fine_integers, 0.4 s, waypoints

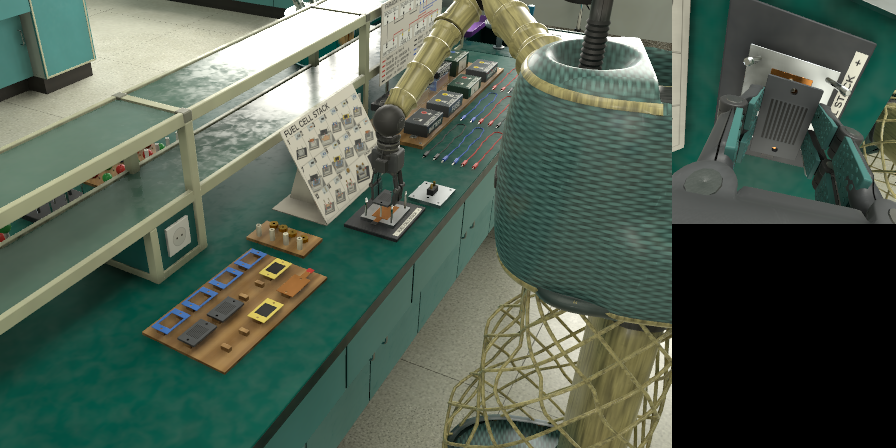R 491 -353 912, -1 -1 -100, -96 29 0, 49. Base. Camera 233 1411 1934, 19 -82 -53, -97 -22 0
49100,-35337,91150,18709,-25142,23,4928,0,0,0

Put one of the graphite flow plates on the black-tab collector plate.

49144,-35532,88150,18726,-25155,24,4467,-12,0,-6
